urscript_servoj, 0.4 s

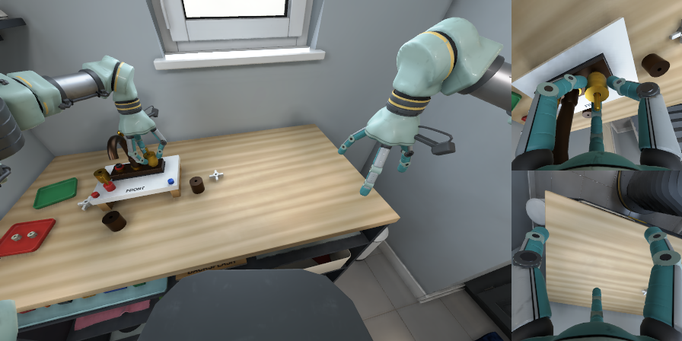R joints 105 54 -83 110 -123 133 100, 439 -282 202, 0 0 -100, 0 100 0, 142, tips 0 -82 147, 71 41 147, -71 41 147. L joints 108 36 -117 59 -102 110 -90, 590 343 121, -12 -1 -99, 30 -95 -2, 35, tips 0 25 146, 22 -13 146, -22 -13 146. Torso joints 310. Base. Camera 109 -1 510, 72 -1 -69, -1 -100 0
servoj([1.8343, 0.9412, -1.4430, 1.9178, -2.1542, 2.3150, 1.7419]) # right
rq_move(0) # right
set_thumb([0.000, -0.082, 0.147]) # right
set_index([0.071, 0.041, 0.147]) # right
set_middle([-0.071, 0.041, 0.147]) # right
servoj([1.8819, 0.6234, -2.0410, 1.0270, -1.7763, 1.9153, -1.5627]) # left
rq_move(193) # left
set_thumb([0.000, 0.025, 0.146]) # left
set_index([0.022, -0.013, 0.146]) # left
set_middle([-0.022, -0.013, 0.146]) # left
set_torso([0.310])
set_base([0.000, 0.000, 0.0000])

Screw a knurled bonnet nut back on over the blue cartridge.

servoj([1.8823, 0.6226, -2.0457, 1.0243, -1.7684, 1.9093, -1.6822]) # left
rq_move(227) # left
set_thumb([0.000, 0.017, 0.143]) # left
set_index([0.011, -0.006, 0.142]) # left
set_middle([-0.011, -0.006, 0.142]) # left
set_base([0.000, 0.000, -0.0001])
